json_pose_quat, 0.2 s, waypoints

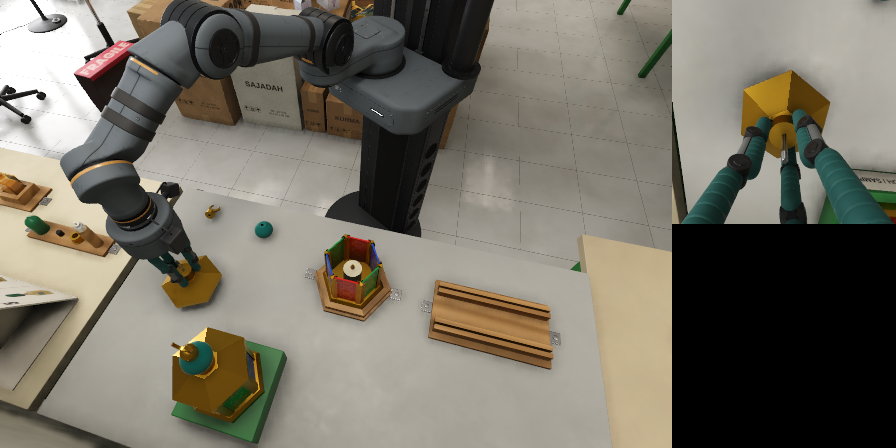R 693 73 70, 0 1 -100, -99 16 0, 30. Base. Camera 681 537 718, -37 -42 -83, -73 69 -2
{"arm": {"position": [0.693, 0.073, 0.070], "rotation": [0.002, -0.647, 0.763, 0.003], "gripper": 0.030}, "base": [0.000, 0.000, 0.000]}

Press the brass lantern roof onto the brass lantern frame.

{"arm": {"position": [0.681, 0.085, 0.107], "rotation": [-0.001, -0.637, 0.771, 0.006], "gripper": 0.000}}
